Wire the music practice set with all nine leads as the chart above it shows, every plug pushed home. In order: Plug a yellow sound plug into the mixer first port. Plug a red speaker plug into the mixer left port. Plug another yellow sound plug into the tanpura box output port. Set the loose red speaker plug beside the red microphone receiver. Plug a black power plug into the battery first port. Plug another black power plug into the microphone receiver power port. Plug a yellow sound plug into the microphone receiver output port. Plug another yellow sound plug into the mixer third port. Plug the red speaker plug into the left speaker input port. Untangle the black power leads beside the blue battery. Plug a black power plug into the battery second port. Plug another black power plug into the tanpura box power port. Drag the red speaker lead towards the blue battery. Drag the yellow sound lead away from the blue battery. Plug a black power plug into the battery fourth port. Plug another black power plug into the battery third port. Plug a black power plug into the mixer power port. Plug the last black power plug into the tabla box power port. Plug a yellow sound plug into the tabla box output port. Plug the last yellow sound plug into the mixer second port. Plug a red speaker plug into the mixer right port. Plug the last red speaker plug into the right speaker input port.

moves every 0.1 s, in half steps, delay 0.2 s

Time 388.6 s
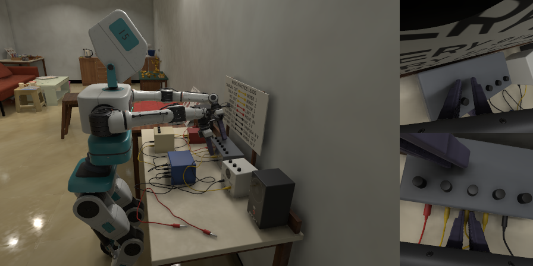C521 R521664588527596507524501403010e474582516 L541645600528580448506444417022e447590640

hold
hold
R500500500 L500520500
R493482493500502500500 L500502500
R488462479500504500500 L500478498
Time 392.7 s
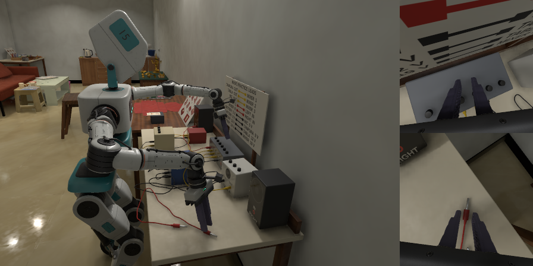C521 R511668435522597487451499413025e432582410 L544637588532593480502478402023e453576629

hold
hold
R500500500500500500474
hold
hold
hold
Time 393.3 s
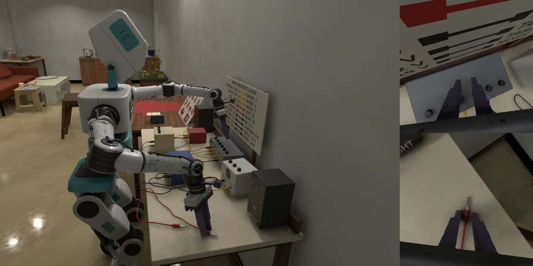C521 R510672435522597487451500413025e433582411 L544637588532593480502478402023e453576629

hold
hold
R500496500 L500502500
R502474502 L500512500
R505446510500496500500 L500524500
R514416527500488498500 L500526500
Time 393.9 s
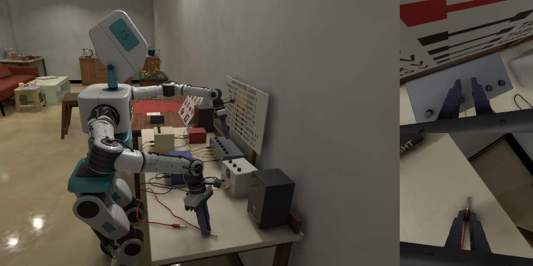C521 R511670436523597487451500413013e432582410 L544638588532593480502478402023e453577629

R524398544500482498500 L500522500
R531394557500476500500 L498514500
R536396565498472498500
R538400571498470498500
R537404575500468498500
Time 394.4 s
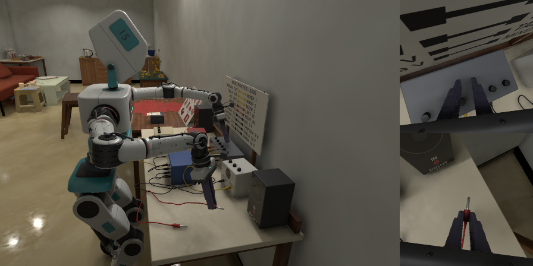C521 R516646446526596491465500406013e435579411 L544643587532593480502478402023e453579629

R534412585500464496500
R529426598500460496500
R514462611500454498500e544466538
R499500621500450500500e539476537
R484534618502452500500e537494533
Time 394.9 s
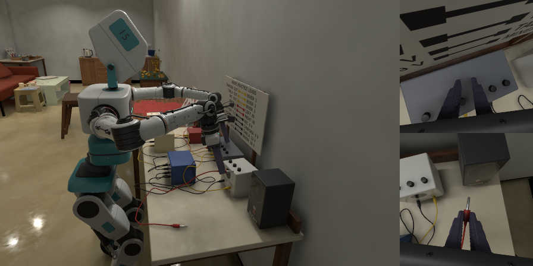C521 R525623470530595499499500400013e448569420 L544643587532593480502478402023e453579629

R476556611502458502500e537506531
R474562611502462502500e542508538
R476558615500466502500e547502550
R482548618500474502500e554500567
R486534618500482502500e555500577
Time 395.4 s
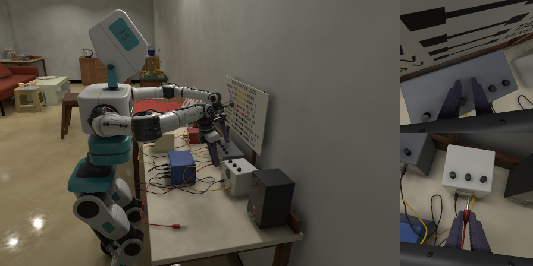C521 R520635502526596511540500408013e459566431 L544643587532593480502478402023e453579629

R491512603500486500500e545498572
R492496587502492500500e532490563
R488492573502508500500
R486500568500522500500
R481530578500534502500
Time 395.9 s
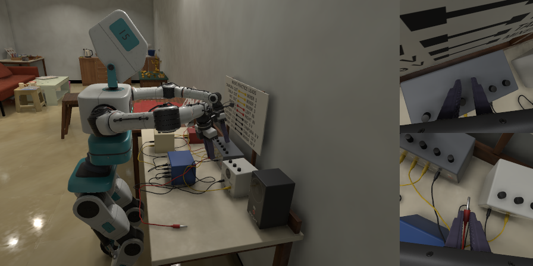C521 R517640530524596514551500414013e472565450 L544643587532593480502478402023e453579629

R482560588500538502500
R492586571500530500500e524532590
R508596545502518500500e516542565
R522580522502508500500
R527552510
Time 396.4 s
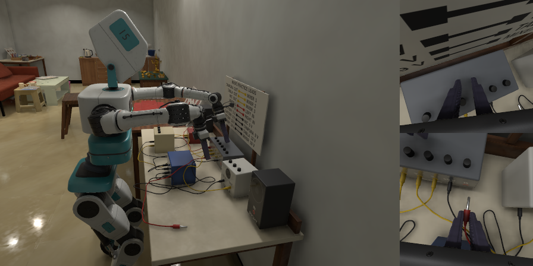C521 R514654550525597506525499403013e480568474 L544643588532593480502478402023e453579629

R518524504
hold
hold
hold
hold
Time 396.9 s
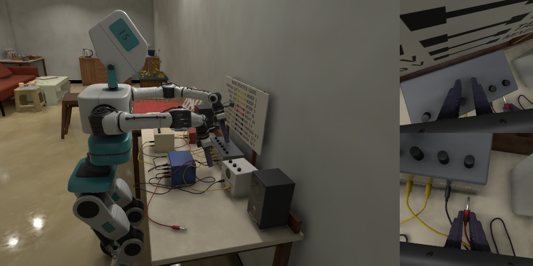C521 R518664552525597506523500403013e481575480 L544643587532593480502478402023e453579629

R500502500
hold
hold
R502500502 L500502500
R507500507500500498500 L502514500
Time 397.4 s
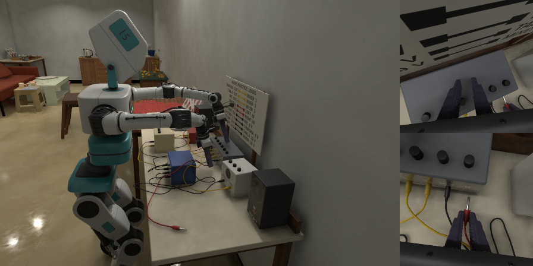C521 R518664552525597506523500403013e481575480 L544643587532593480502478402023e453579629

R513502515502500496500 L502528500
R517502513 L500532500
R519500508 L498528500
R518500504 L498528500
R516502505
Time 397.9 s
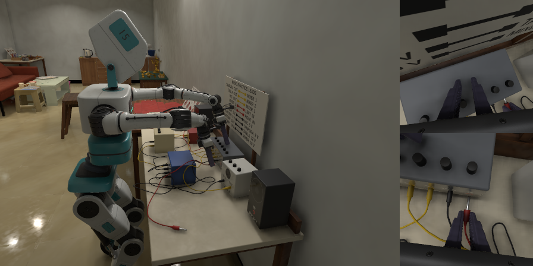C521 R521664554527596506523500403013e481576482 L544646587533592480502478402023e453581629

hold
R508502501
R506500501
hold
hold
R514500503
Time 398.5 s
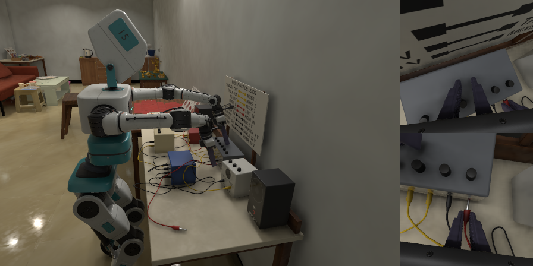C521 R523664555526596507523500403013e482577483 L544646587533592480502479402023e453581629

R523500506500502496500
R523500506500502498500
R522500504
hold
R510500501502500496500
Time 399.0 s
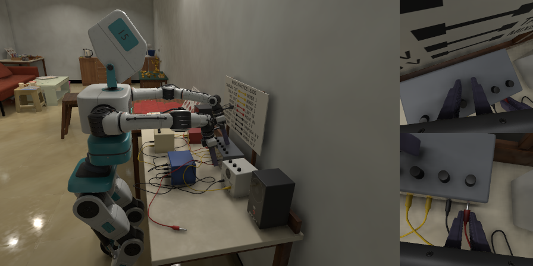C521 R526664556526596506523500403013e482578485 L544646587533592480502479402023e453581629

R510500501
hold
hold
R514500503500500496500
R520502504
R525500506
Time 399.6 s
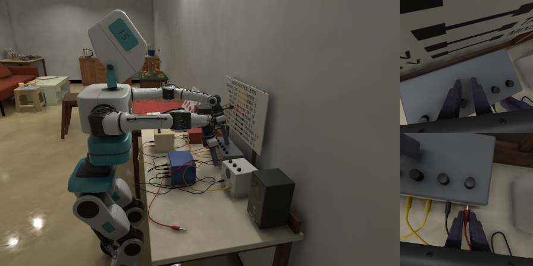C521 R526664556526596506523500403013e482579485 L544646587533592481502479402023e453581629

R527500506502500500500
R522500504502500498500
R514502503501500494500
R514502503
hold
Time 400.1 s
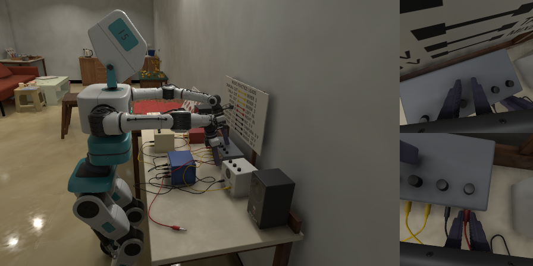C521 R528664556525597506523500403013e482579486 L544646587533592481502479402023e453581629

hold
hold
R512502503502502496500
R514502503
R518500504500500498500
R518500504500500500500
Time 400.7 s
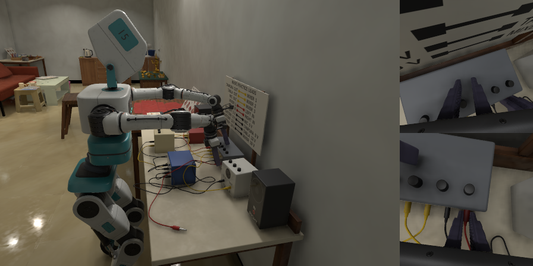C521 R529664556526596506523500403013e482579486 L544646587533592480502479402023e453581629

R518502504
R518502504501500494500e500494504
Re500494502
hold
hold
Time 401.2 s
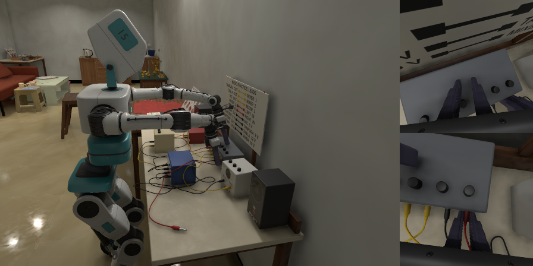C521 R529664556525597506523500403013e481579488 L544646587534592481502479402023e453581629

hold
R508502501502500498500
R498502498502500500500
R496502498
hold
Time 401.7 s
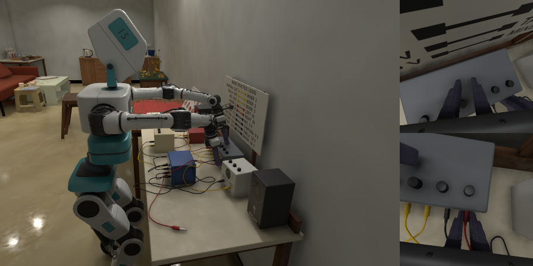C521 R529664556526596506523500403013e482579487 L544646587533592480502479402023e453581629

hold
R496502498498500502512
hold
hold
R496502498
hold
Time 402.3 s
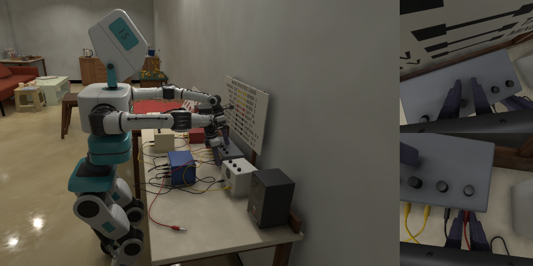C521 R529664556526596506523500403013e482579486 L544646587533592480502479402023e453581629

hold
hold
hold
R496492498 L498512500
R487470491500502500500 L498484500
R473448470500504498500e496458458 L499454492502498502500
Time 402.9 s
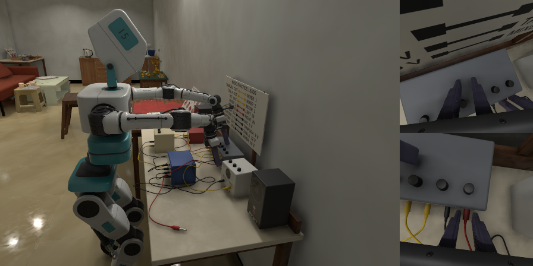C521 R528664556526596506523500403025e482579486 L544646587533592480502479402023e453581629

R455434442502506496500e489442427 L500426476506498499500
R444436417502508496500e482444405 L500426450514498499500
R441446403500510496500e473452394 L501434422524496498500
R441454399500510496500 L501448418528496498500
R441458397500512496500 L500464436522496498500
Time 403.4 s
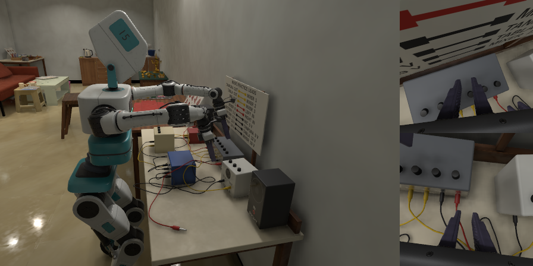C521 R519650545529596506519500402025e479567471 L544634582533593486503484401023e454574624

R443462399500512496500 L501480464512498499500
R445464402500510496500 L501494488
R453470418500508498500e447492422
R467480443498506498500
R483490467498504500500
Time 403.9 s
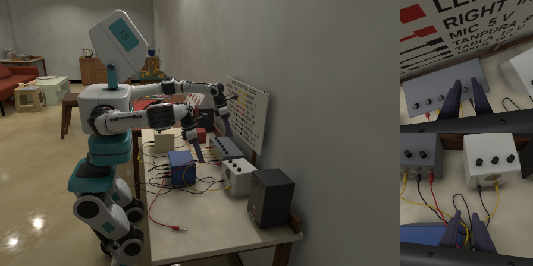C521 R502638515536593504509501400025e463561438 L544625568534594502505500400023e457568605

hold
R498500498
L500500500
hold
B497500500
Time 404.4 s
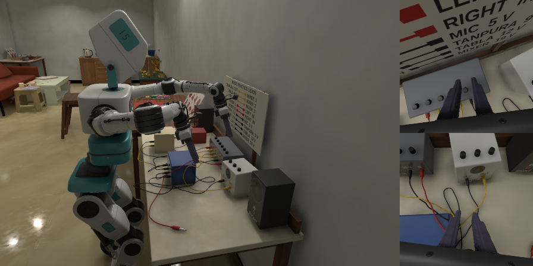C521 R499635509536593503506501400025e461561434 L544625568534594502505500400023e457568605

B487500500
B474500500
R496498498 B461500500
B451500500
B444500500
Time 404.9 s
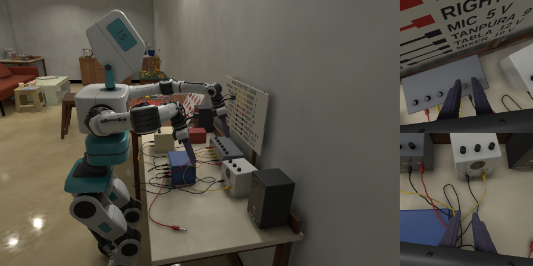C521 R491636508535593503506500400025e451561432 L537625566534594501505500400023e447568603

B440500500
B440500500
B442500500
B447500500
B455500500
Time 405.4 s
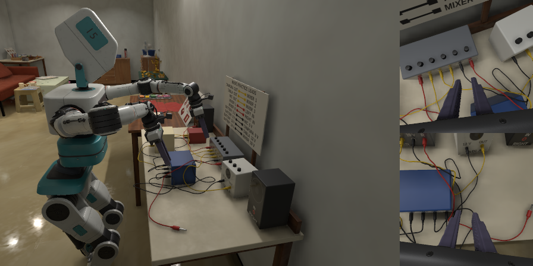C521 R463635502536593503506500400025e425561427 L509625561534594502505500400023e421568598

B467500500
B479500500
hold
B499500494
B501500482
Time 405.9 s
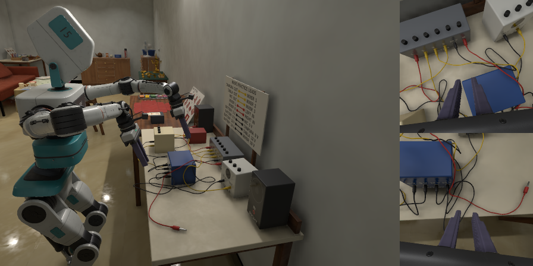C521 R441635498536593503506500400025e404561423 L487625556534594502505500400023e399568594

B500500469
L497498494 B500500458
R500500498500502500500 B500500448
R500500498 B500500439
L500500498 B499500432
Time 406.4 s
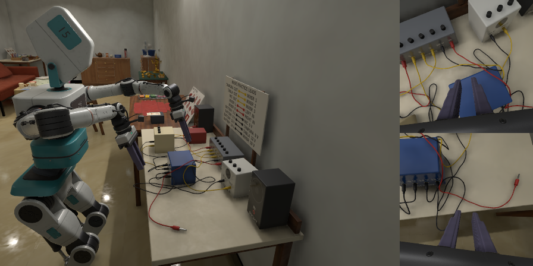C521 R438635488536593499498500400025e394561416 L489625542534594498497500400023e405568587

R498500498 B499500427
B500500425
B500500425
B500500427
B500500431
